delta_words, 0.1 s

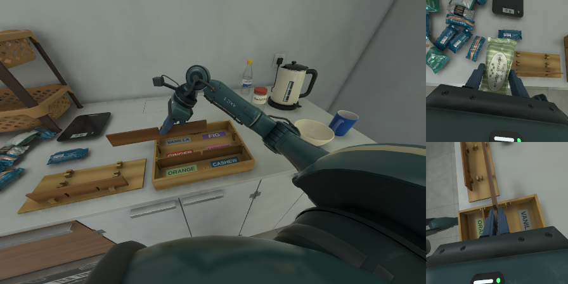R -167 294 386, -61 78 -15, -24 0 97, 5. L -594 225 149, -6 81 59, 100 0 9, 52. Base. Head -30 42. Camera 1347, 0 67 74, 100 0 0

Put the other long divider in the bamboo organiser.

R right 49 down 6 away 26 tipright 1 close 5 L right 0 close 2 B500500500
